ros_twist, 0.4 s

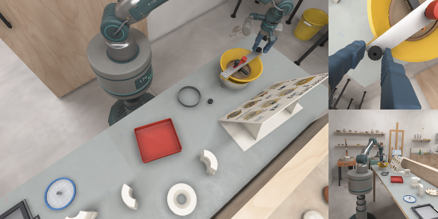R 598 401 152, 0 0 -100, -94 -33 0, 36. Base. Camera 640 -478 928, -26 36 -90, 81 58 0

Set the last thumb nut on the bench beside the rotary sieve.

twist: {linear: {x: 0.006, y: 0.035, z: 0.000}, angular: {x: 0.00, y: 0.01, z: -2.24}}
gripper: {position: 0.036}
cmd_vel: {linear: {x: 0.000, y: 0.000}, angular: {z: 0.000}}
